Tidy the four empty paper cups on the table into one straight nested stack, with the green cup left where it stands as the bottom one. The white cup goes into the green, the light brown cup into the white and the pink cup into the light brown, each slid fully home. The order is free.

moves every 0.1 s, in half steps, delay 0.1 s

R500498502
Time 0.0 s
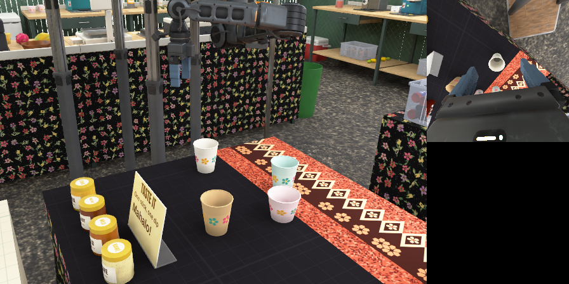C524 R474591571500600500527500596094e561541586

R505506497
R515520491
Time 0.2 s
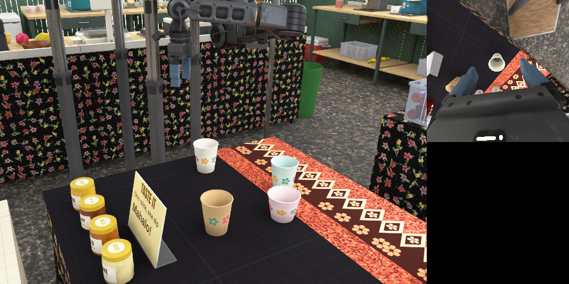C524 R474591571500600500527500596094e561541586

R531542483
R544562474
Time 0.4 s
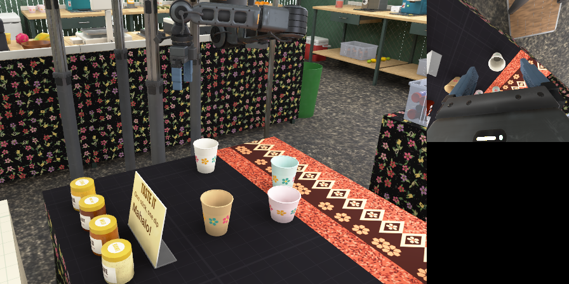C524 R476594570500600500527500596094e563543587

R549576471
R551582472
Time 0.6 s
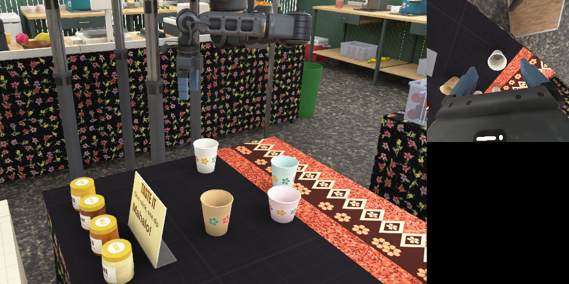C524 R482602566500600500527500596094e567548588

R548586473
R541584477
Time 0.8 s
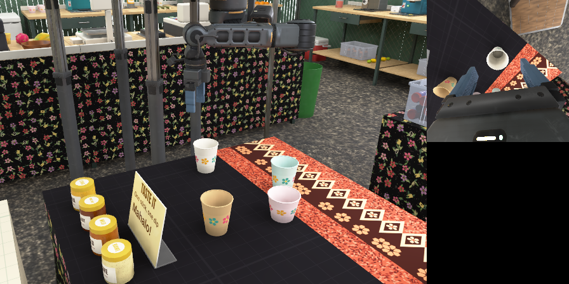C524 R487612563499600500527500596094e571553590

R531572483
R521558489
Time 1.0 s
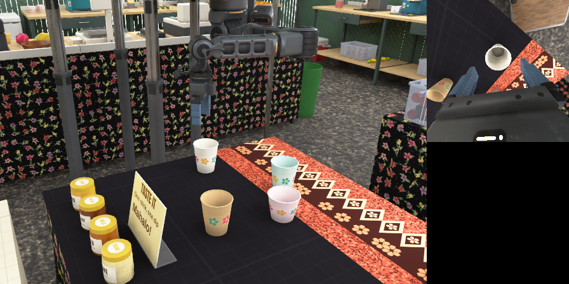C524 R491621561499600500527500596094e575559592

R507538496
R502524499
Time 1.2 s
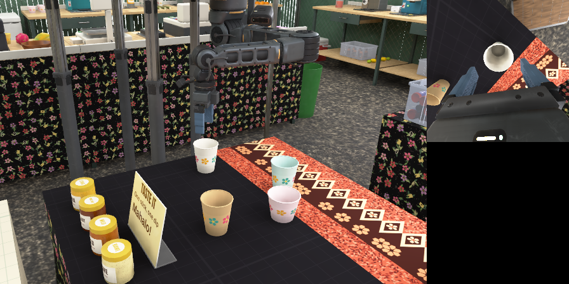C524 R493627560499600500527500596094e576563593

R500512500
hold
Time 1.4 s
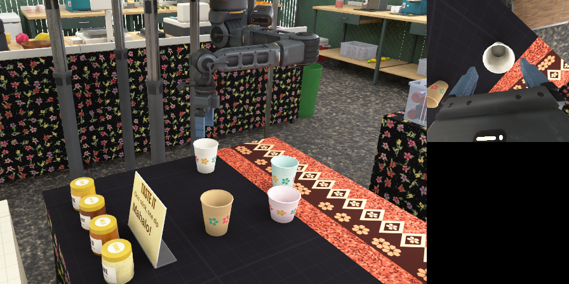C524 R494629560499600500527500596094e576565593

hold
hold
R500496502
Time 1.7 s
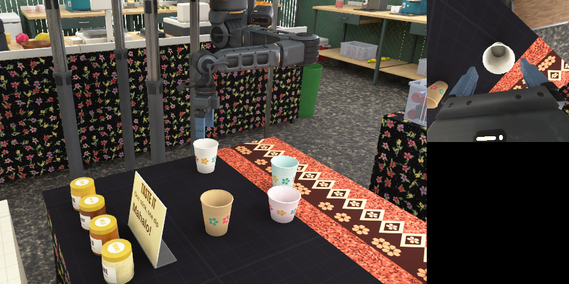C524 R494630560499600500527500596094e576565593

hold
R497494503
R497494503500500498500
hold
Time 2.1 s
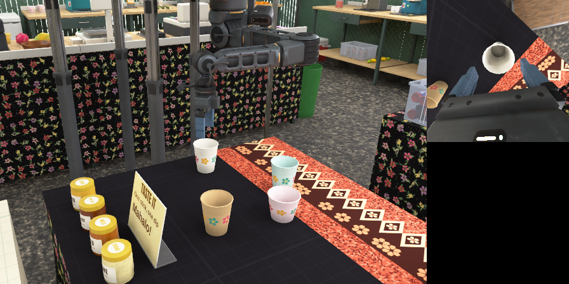C524 R493629560499600500527500596094e576565593

hold
R500514502
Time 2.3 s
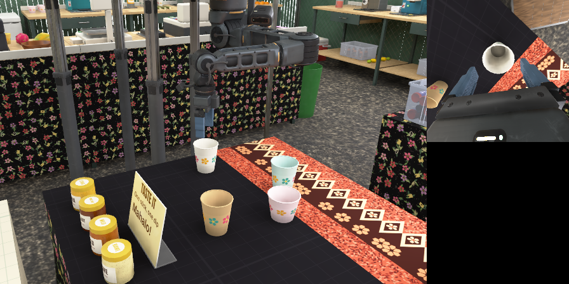C524 R493629560500600500527500596094e576565593

R501534502
R501548502
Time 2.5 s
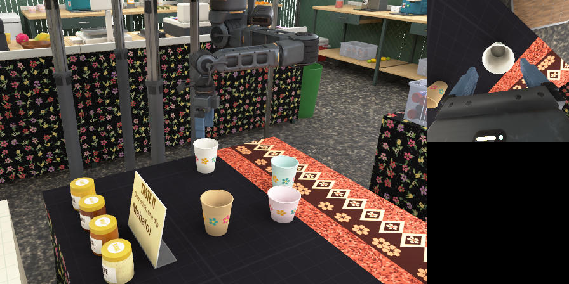C524 R494631560500600500527500596094e576565593

R501552502
R500542502
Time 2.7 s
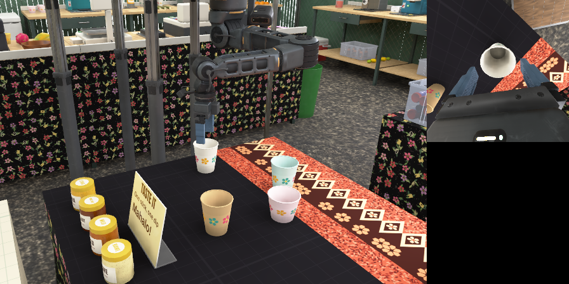C524 R494636560500600501527499596094e576569593

R500528502498500500480e500524502
R500514502
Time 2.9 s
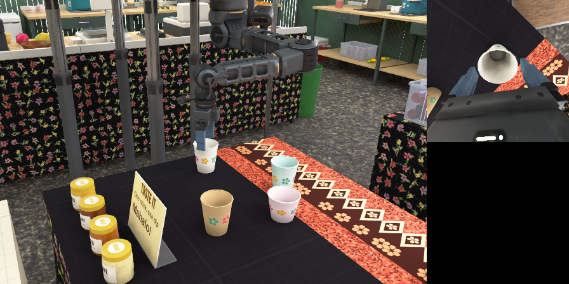C524 R494641560500600501527499596094e576572593

hold
R498498501
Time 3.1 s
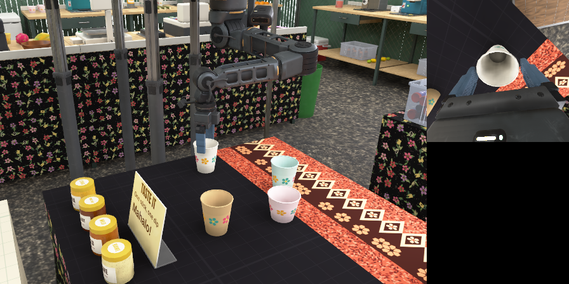C524 R494644560500600500527500596094e576574593

hold
hold
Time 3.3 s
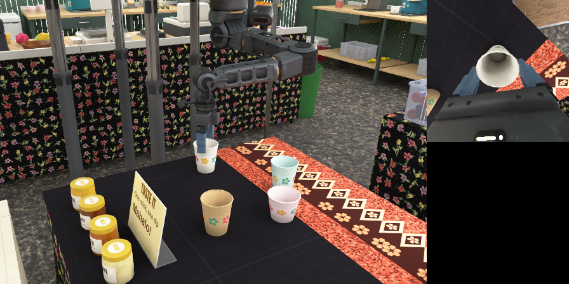C524 R494644560500600500527500596082e576574593

hold
hold
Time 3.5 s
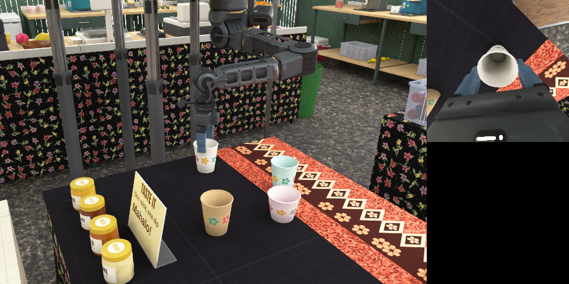C524 R494644560500600500527500596078e576574593

hold
hold
R502480500
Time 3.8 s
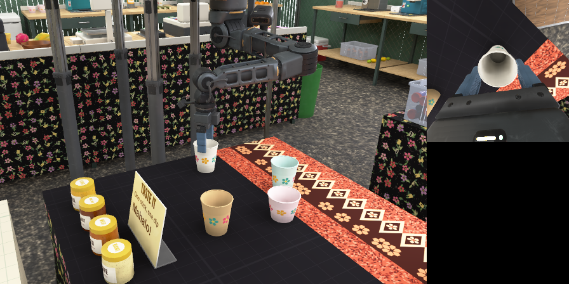C524 R494644560500600500527500596076e576574593

R511460497
R533444484500502500500
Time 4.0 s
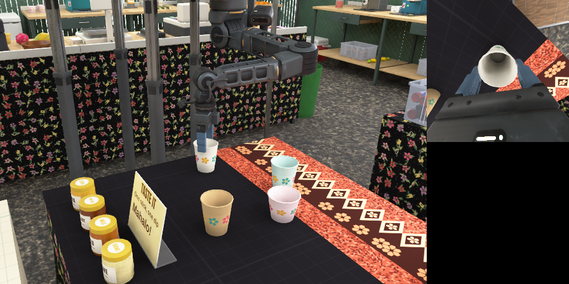C524 R494643560500600500527500596075e576573593

R557438471500504500500
R573440463500506500500
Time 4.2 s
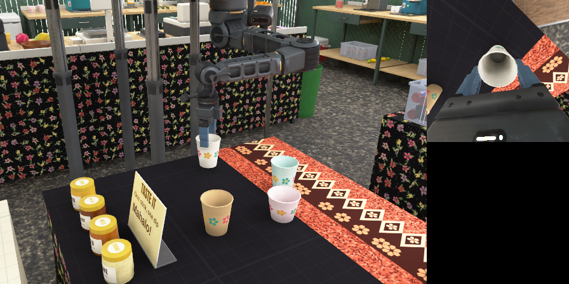C524 R497637559500600500528500596075e578569595

R581446459500506500500
R585452458500506500500
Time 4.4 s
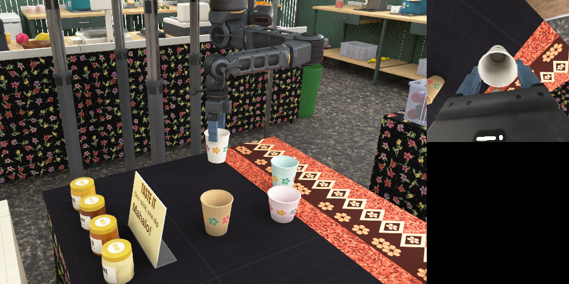C524 R506630554500600500530500595075e583565599

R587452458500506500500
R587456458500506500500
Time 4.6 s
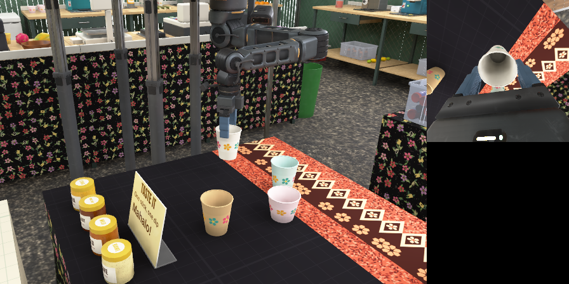C524 R513627551500600500531500595075e587562603

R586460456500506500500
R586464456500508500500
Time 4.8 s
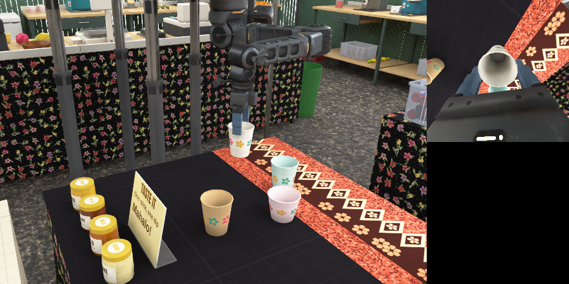C524 R525621545500600500534500594074e590559606

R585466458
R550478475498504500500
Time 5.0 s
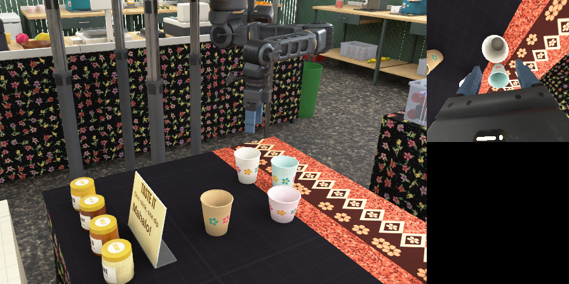C524 R532618541500600500536500593074e592558608

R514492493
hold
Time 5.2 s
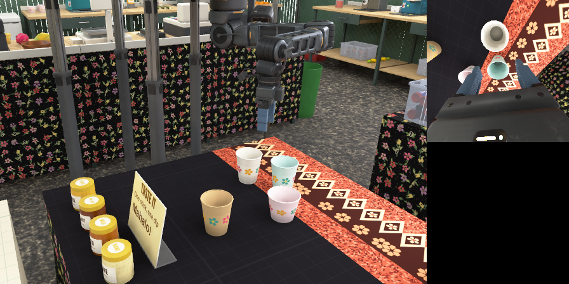C524 R541615537499600500538500592074e593556610

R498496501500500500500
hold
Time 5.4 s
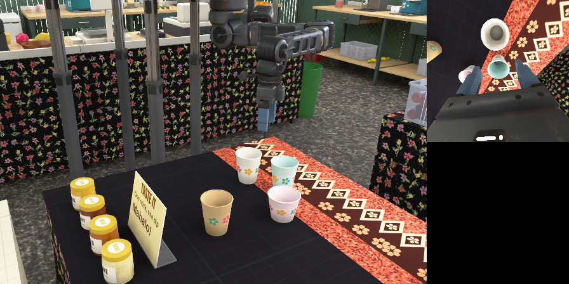C524 R541615536499600500539500592074e593556610

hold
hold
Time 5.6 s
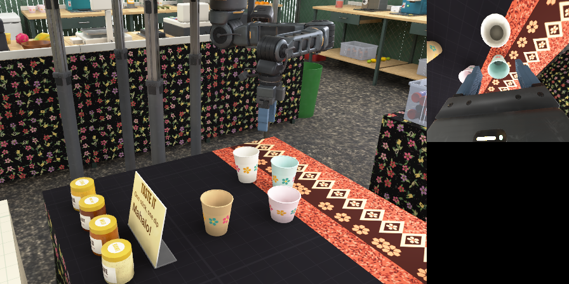C524 R541615536499600500539500592074e593556610

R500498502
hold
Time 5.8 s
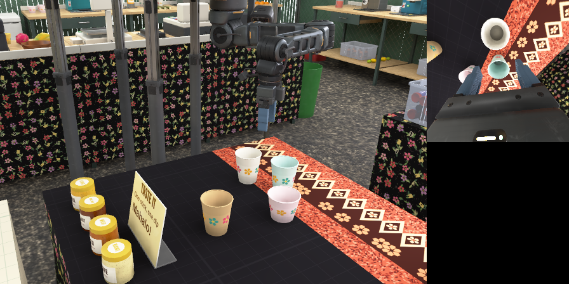C524 R541615536499600500539500592074e593556610

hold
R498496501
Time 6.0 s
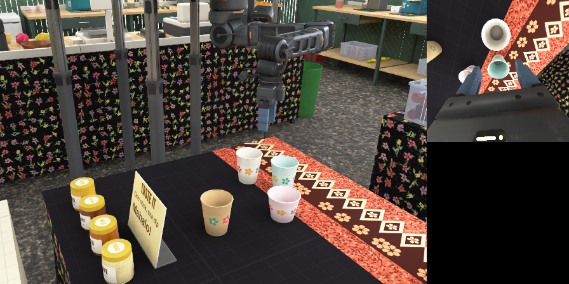C524 R542615536499600500539500592074e593557610

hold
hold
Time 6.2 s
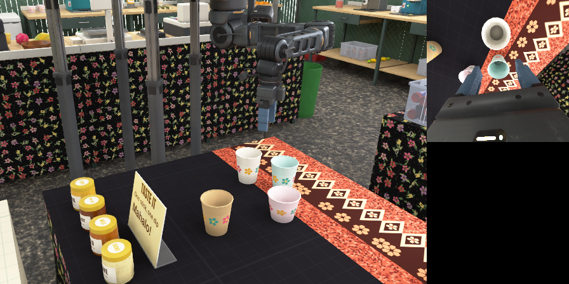C524 R542615536499600500539500592074e593557610

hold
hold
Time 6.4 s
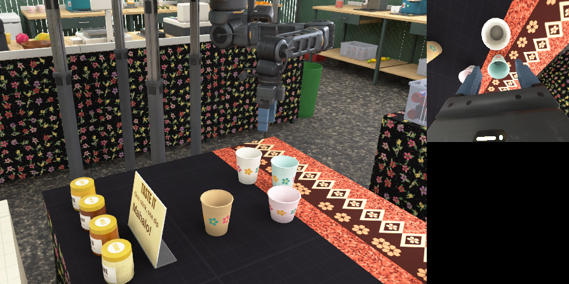C524 R541615536499600500539500592074e593556610

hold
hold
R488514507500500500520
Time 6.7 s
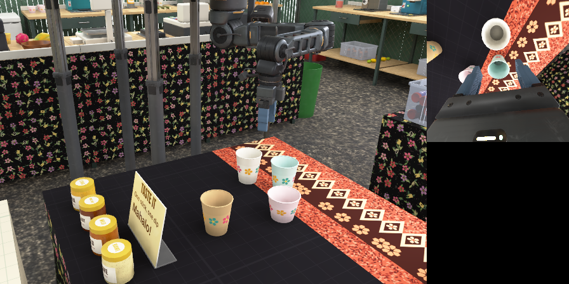C524 R541615536499600500539500592074e593556610

R476534513
R465558518
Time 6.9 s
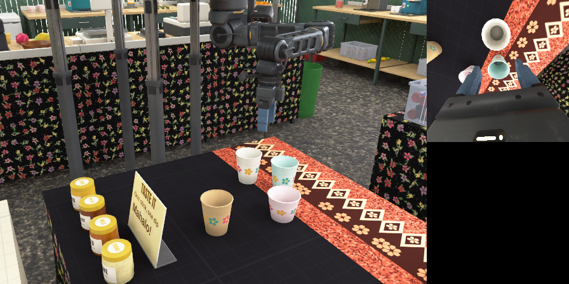C524 R541616537499600500539500592074e593557610

R457570522500500498500
R462566521
